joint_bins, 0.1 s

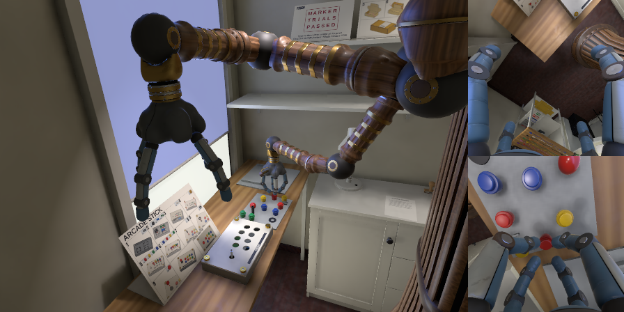R joints -20 24 53 79 -19 -93 31, 649 -405 921, 0 0 -100, 46 -89 0, 36, tips 0 -28 178, 28 0 179, 0 28 179, -28 0 179. L joints -27 98 80 118 -102 -95 -2, 526 486 1450, 0 0 -100, 0 -100 0, 195, tips 0 110 179, 110 0 179, 0 -110 179, -110 0 179. Torso joints 643. Base. Camera 173 873 1722, 45 -80 -39, -88 -46 -7

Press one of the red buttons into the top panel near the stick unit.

128 128 128 128 128 128 128 48 128 128 128 128 128 128 128 128 128 128 128 128 128 128 128 128 128 128 128 255 128 128 128 128 128 128 128 128 128 128 128 128 128 128 128 128
